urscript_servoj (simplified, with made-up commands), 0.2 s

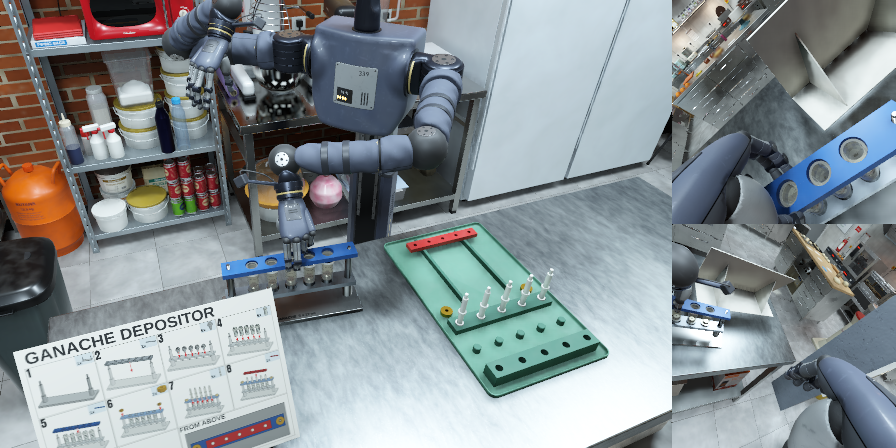R joints 87 73 -44 137 -92 103 -120, 379 -270 402, 0 0 -100, 100 0 0, 96, tips 15 -12 123, 21 106 124, 4 106 125, -13 107 122, -28 104 102. L joints 84 13 -94 82 50 -96 108, 610 49 160, 0 0 -100, -78 -62 0, 38, tips 15 -20 124, 24 -73 126, 7 -73 125, -10 -43 56, -22 -42 51. Torso joints 830. Base. Camera 1364 475 914, -74 -31 -60, -40 92 2
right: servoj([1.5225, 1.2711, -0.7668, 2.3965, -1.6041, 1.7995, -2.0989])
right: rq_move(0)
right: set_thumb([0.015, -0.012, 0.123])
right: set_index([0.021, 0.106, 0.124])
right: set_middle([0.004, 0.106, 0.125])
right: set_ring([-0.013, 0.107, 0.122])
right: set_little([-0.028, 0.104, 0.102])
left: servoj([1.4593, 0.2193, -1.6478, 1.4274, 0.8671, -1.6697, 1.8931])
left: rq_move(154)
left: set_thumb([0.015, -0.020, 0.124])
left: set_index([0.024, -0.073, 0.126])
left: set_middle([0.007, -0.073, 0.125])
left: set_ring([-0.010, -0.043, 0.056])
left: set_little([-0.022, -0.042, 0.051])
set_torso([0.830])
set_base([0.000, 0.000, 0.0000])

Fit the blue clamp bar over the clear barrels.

right: servoj([1.5231, 1.2707, -0.7665, 2.3974, -1.6034, 1.8002, -2.0978])
left: servoj([1.4520, 0.2191, -1.6505, 1.4253, 0.8603, -1.6639, 1.8946])
left: rq_move(193)
left: set_thumb([0.017, -0.049, 0.116])
left: set_index([0.023, -0.058, 0.121])
left: set_middle([0.006, -0.058, 0.120])
left: set_little([-0.021, -0.041, 0.052])
set_base([0.000, 0.000, -0.0001])
